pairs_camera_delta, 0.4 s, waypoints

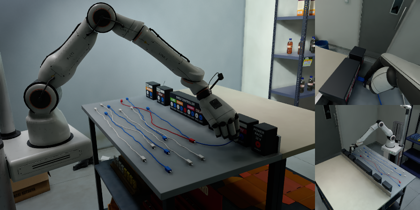R 302 128 1117, 37 83 42, 37 29 -88, 0, tips 19 58 176, 23 79 179, 9 63 95, -14 59 85, -31 58 77. Base. Camera 492, -4 -96 -28

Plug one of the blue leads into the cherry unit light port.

position x=+11 y=-6 z=+9 rotation rx=+0.2 ry=-0.4 rz=-0.7 thumb thumb_x=+4 thumb_y=+13 thumb_z=-4 index index_x=+3 index_y=-17 index_z=-6 middle middle_x=+0 middle_y=+0 middle_z=-2 ring ring_x=+0 ring_y=+1 ring_z=-2 little little_x=+1 little_y=+0 little_z=-1
